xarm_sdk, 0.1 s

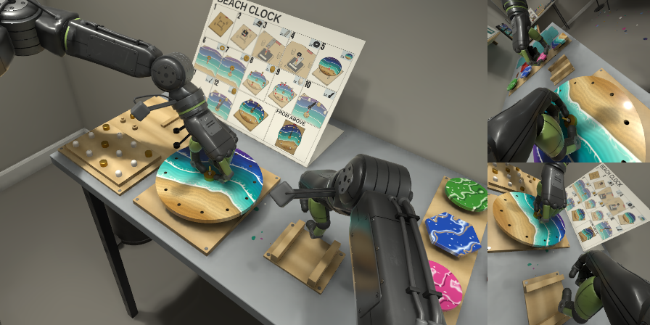R 553 -125 78, 0 0 -100, 50 86 0, 10, tips 17 29 106, 17 65 107, 6 43 74, -10 40 66, -22 39 60. L 498 92 38, 0 0 -100, -27 96 0, 11, tips 20 -29 107, 17 -64 109, 6 -45 63, -10 -43 56, -22 -42 51. Base. Camera 204 -349 571, 48 56 -68, 79 -61 6
right.set_servo_cartesian([553.0, -125.1, 78.4, 180.0, -0.1, 149.7])
right.set_gripper_position(93)
right.move_thumb(17.4, 29.0, 106.1)
right.move_index(17.5, 65.4, 107.3)
right.move_middle(6.1, 43.4, 74.2)
right.move_ring(-10.1, 39.7, 65.8)
right.move_little(-21.5, 39.4, 59.5)
left.set_servo_cartesian([497.6, 91.6, 37.7, -179.9, 0.1, -164.4])
left.set_gripper_position(94)
left.move_thumb(20.0, -28.5, 106.8)
left.move_index(17.4, -63.6, 108.7)
left.move_middle(6.1, -44.6, 62.9)
left.move_ring(-9.8, -43.0, 55.9)
left.move_little(-21.9, -42.1, 50.6)
base.move(0.0, 0.0, 0.0)

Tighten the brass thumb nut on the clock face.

right.set_servo_cartesian([553.1, -125.3, 78.3, 179.9, -0.1, 149.7])
right.move_thumb(17.6, 28.1, 106.0)
right.move_index(17.0, 65.4, 107.2)
right.move_middle(6.0, 42.8, 74.5)
right.move_ring(-10.1, 39.8, 65.3)
right.move_little(-21.2, 39.2, 59.8)
left.set_servo_cartesian([497.9, 91.3, 37.3, -179.9, 0.1, -164.6])
left.set_gripper_position(101)
left.move_thumb(20.0, -26.5, 107.3)
left.move_index(17.5, -65.6, 108.7)
left.move_middle(6.1, -44.6, 62.8)
left.move_ring(-9.9, -43.2, 55.9)
left.move_little(-21.6, -42.1, 50.5)
